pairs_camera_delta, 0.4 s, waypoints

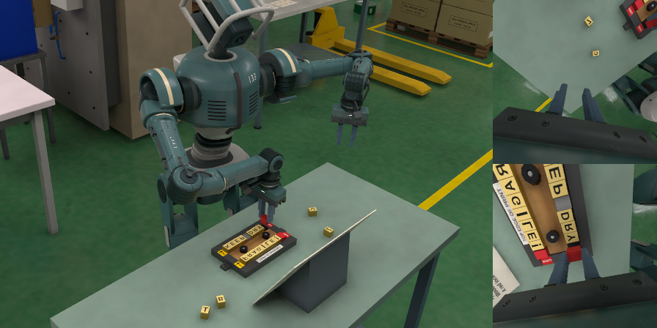R 62 165 1845, -5 85 53, -72 -40 57, 25. L 321 -74 1890, -6 85 52, -98 -14 12, 30. Base. Camera 1163, 6 -85 -52

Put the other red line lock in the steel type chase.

R: position x=-2 y=+4 z=+1 rotation rx=+0.0 ry=+0.2 rz=+0.1 grip=-9 | L: position x=+0 y=+0 z=+0 rotation rx=+0.3 ry=+0.6 rz=+0.3 | base forward=+0 left=+0 turn_left=+0.0
